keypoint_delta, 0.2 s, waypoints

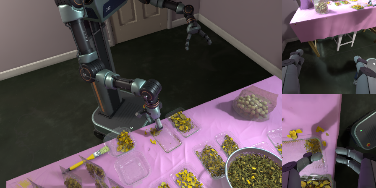R -23 865 644, 0 100 0, -47 0 88, 30, tips 0 -24 129, 12 23 130, -12 23 131. L 288 820 1219, 18 60 -78, -98 13 -13, 126, tips 0 75 145, 12 -74 147, -12 -74 147. Camera 1613, -7 71 70, 100 10 0

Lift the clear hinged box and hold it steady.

R505490493t500500500i500500500m500500500 L500500500499500500499500500
